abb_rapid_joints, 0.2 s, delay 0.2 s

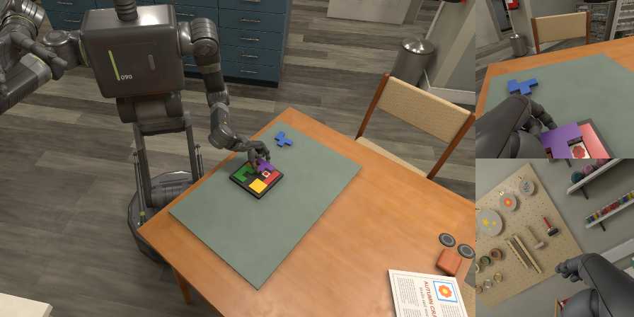R joints 87 35 -32 131 36 -105 120, 442 -135 1396, 71 64 -27, 70 -69 18, 96, tips 15 -12 123, 21 106 124, 4 106 125, -13 107 122, -28 104 102. L joints -19 9 -1 124 -41 -106 131, 245 399 789, 41 33 -85, 62 -79 -1, 31, tips 14 -15 124, 15 -76 125, 6 -45 63, -10 -43 56, -22 -41 51. Torso joints 327. Base. Camera 1045 157 1751, -66 12 -74, 18 98 0
T_ROB_R: MoveAbsJ [87.1,34.5,-31.8,130.5,36.1,-105.5,120.1], vmax, fine, tool0;
T_ROB_R: g_MoveTo 96.0;
T_ROB_R: Set_thumb [14.9,-12.0,123.1];
T_ROB_R: Set_index [21.1,105.6,124.2];
T_ROB_R: Set_middle [3.9,106.3,125.3];
T_ROB_R: Set_ring [-12.5,106.7,121.6];
T_ROB_R: Set_little [-28.2,104.4,102.2];
T_ROB_L: MoveAbsJ [-19.0,8.6,-1.0,123.9,-41.3,-105.8,131.3], vmax, fine, tool0;
T_ROB_L: g_MoveTo 30.6;
T_ROB_L: Set_thumb [14.3,-14.9,124.3];
T_ROB_L: Set_index [14.6,-75.7,125.4];
T_ROB_L: Set_middle [6.2,-45.3,62.7];
T_ROB_L: Set_ring [-10.0,-43.3,55.7];
T_ROB_L: Set_little [-21.8,-41.3,50.7];
Set_torso [326.7];
Set_base [0.0,0.0,0.0];

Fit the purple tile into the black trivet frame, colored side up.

T_ROB_L: MoveAbsJ [-19.2,8.2,-1.0,122.2,-41.5,-104.4,132.7], vmax, fine, tool0;
T_ROB_L: g_MoveTo 15.5;
T_ROB_L: Set_thumb [15.9,-28.2,123.1];
T_ROB_L: Set_index [17.0,-62.3,123.2];
T_ROB_L: Set_middle [6.2,-44.6,62.5];
T_ROB_L: Set_ring [-10.1,-43.6,55.6];
T_ROB_L: Set_little [-21.4,-41.3,50.7];
Set_base [-0.2,0.0,0.0];
